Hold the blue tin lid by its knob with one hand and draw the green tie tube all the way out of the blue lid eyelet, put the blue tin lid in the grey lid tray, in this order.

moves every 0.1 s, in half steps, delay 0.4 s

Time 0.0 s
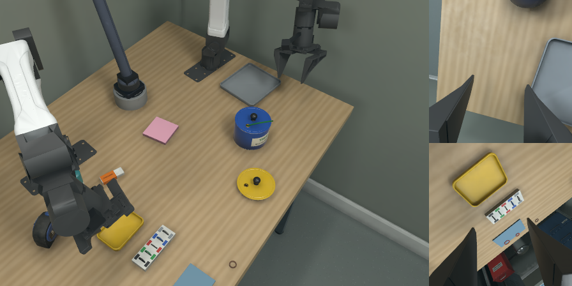C550 R455690357548587495569465563075 L569695480505589455423532555075

hold
R507488505499496498500 L496498496501508497500
R518472513496490496500 L492496488503520492500
R535452525490482494500 L487494482504532485500
R552438541486472489496 L480492479506544481496
R565444557485464488500 L476494479507548479500
R573458569483458484496 L474494479509552478497
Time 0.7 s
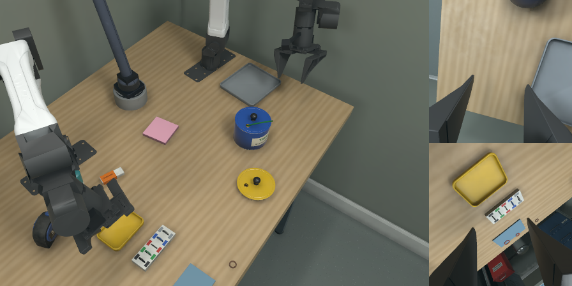C550 R456690358548587495569466564075 L569694480505589455423532555075

R581476576484454481500 L473496482508552476500
R588486577482452478496 L473496482510554475497
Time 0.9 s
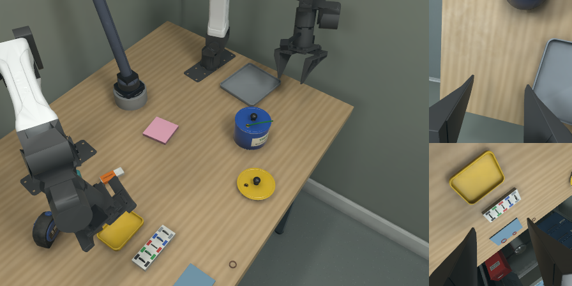C550 R458688358550587494567466566075 L568694478504589455427534559075

R593492574480452474500 L474496484510554475500
R599492571479452472497 L475494481508554476496
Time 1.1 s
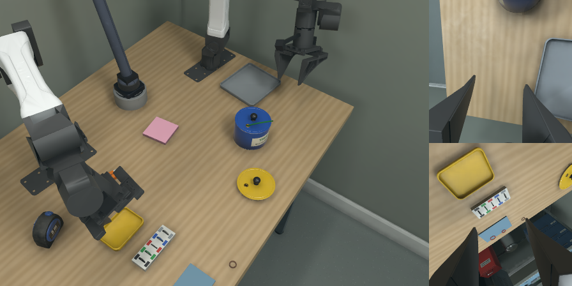C550 R462683362553585494560467573071 L567693476504589455435537567071

R599492573478454471500 L475492481508554476500
R600490575479454468497 L475492481508554476496
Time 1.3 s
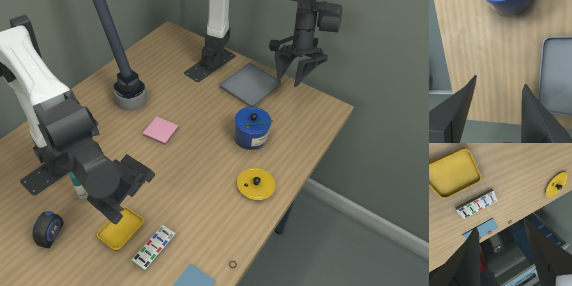C550 R469680370556583499548468582063 L564692474503590456448539576065

R598488579478454466500 L473494482508554476500
R598486583480452465500 L474494484508554476497
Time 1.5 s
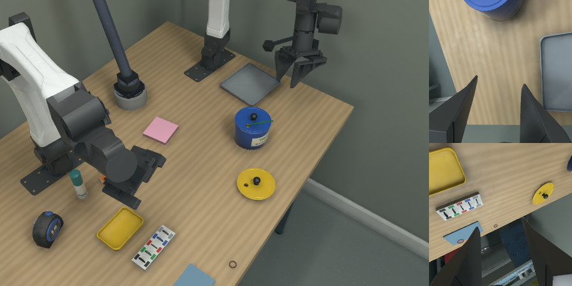C550 R475681376560580503536469588060 L563692472503590457461541582061

R597484586482452464500 L474494484507554474500
R596484588484452463500 L475494481507554474496
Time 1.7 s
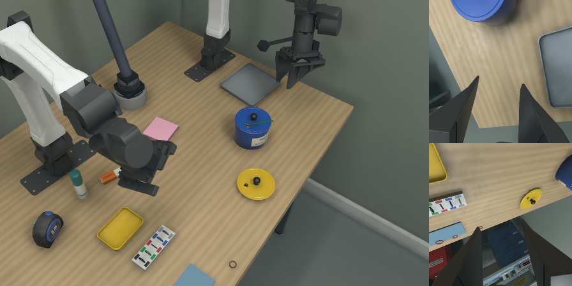C550 R482681382563577507524471593057 L561691469503590457473542587057

R593488592486452462500 L475494481507554474500
R590492598487452462500 L475492481505552475500
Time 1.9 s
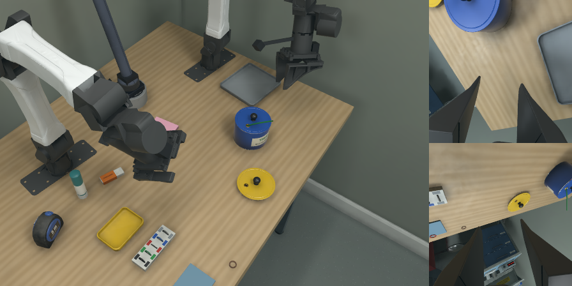C550 R488681389567574512512474596057 L559690467503591458487542590054

R587500602489450461500 L475492481505552475500
R586514604491450460500 L475492481505552475495
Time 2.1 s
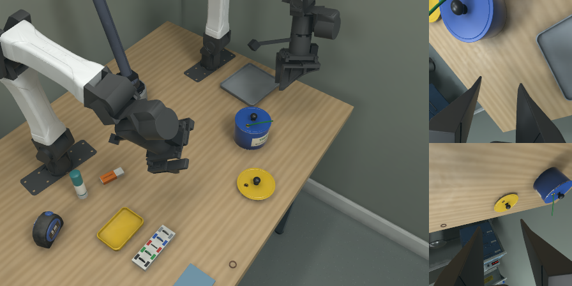C550 R494680396570569517498477597057 L556689465502591458501542591050

R583524604492452462500 L477490480505552475500
R578532597494454461500 L478490479504554473500
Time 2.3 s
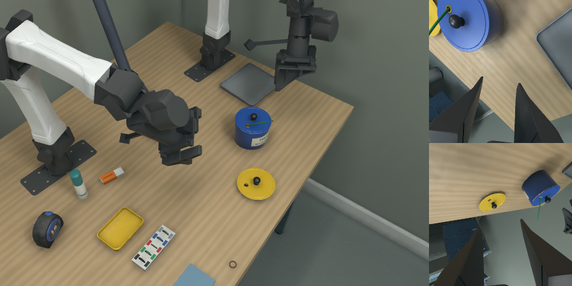C550 R500680403572565524485481597057 L554689463502591459515541590050

R570526586495460462500 L478490479504554473500
R558518571496466466500 L478492482505554475500
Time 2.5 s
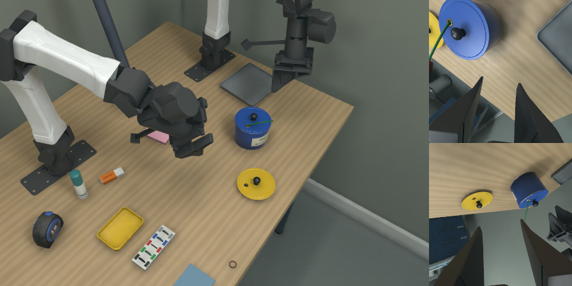C550 R505682411573561531473484595057 L552688461502591459528539588045

R546506551496476470500 L479492481505552475500
R531494531 L479492481505552475500
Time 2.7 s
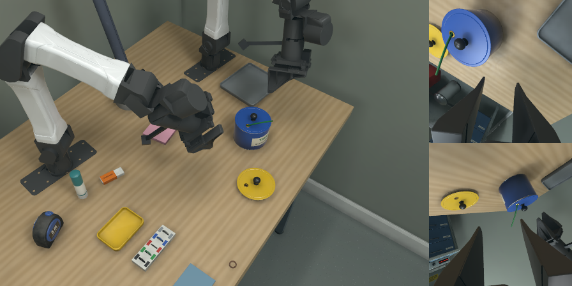C550 R510686419572557539461487591057 L550687459502591459541537584045

R522490516 L481494480504552473500
L484496481504552473500
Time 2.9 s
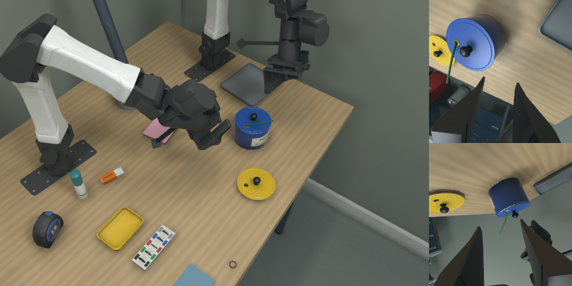C550 R514689425572553545452490587057 L548686457503591459553534578045

L485498483504554473500
R505496502500496496500 L487498482503554474500
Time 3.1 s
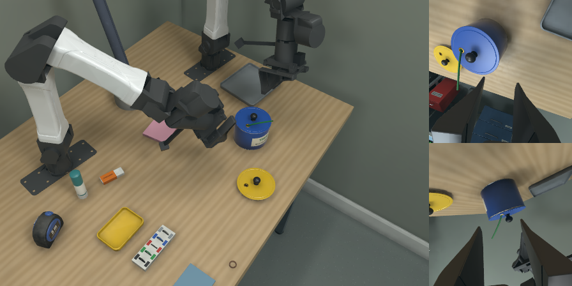C550 R516691428571550548448493585057 L546685455503591458561531573045

L489500483502554472500
L492504484502554472500
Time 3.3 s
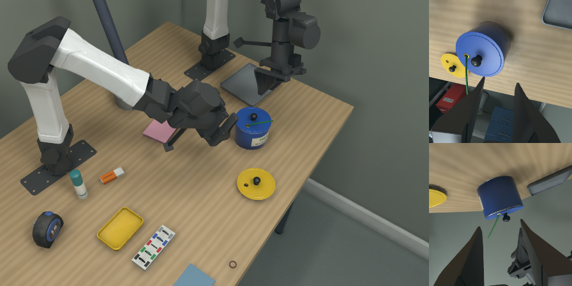C550 R518690430572548550445495584057 L544684453503591458571527564045

R502498504 L498506483500554473500
L502508481499552471500
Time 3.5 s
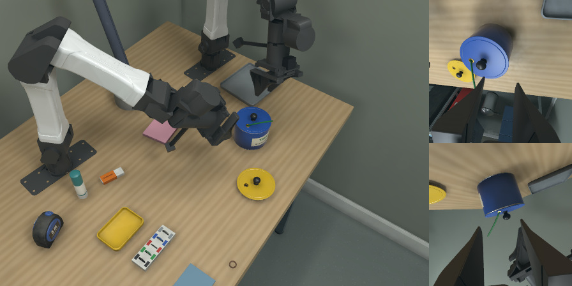C550 R519689430573547550445496584057 L542684451503591458582522553045

L505510484498550474500
L507510487499544476500
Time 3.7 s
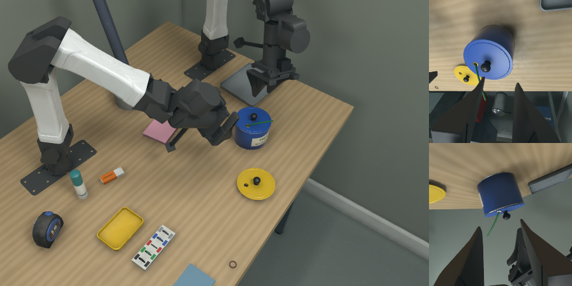C550 R519690430573546550445496583057 L540684450502591459589517542045

L509508491497534481500
hold
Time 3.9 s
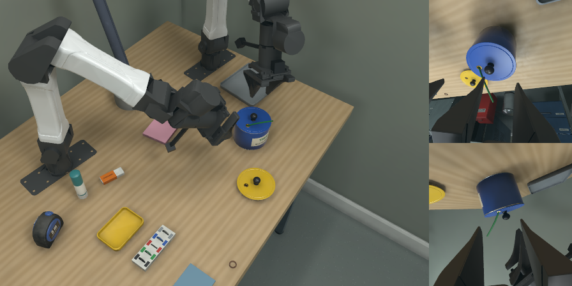C550 R519690430573546550445496583057 L539684449502591459593513534045

L509502496497514490500
hold
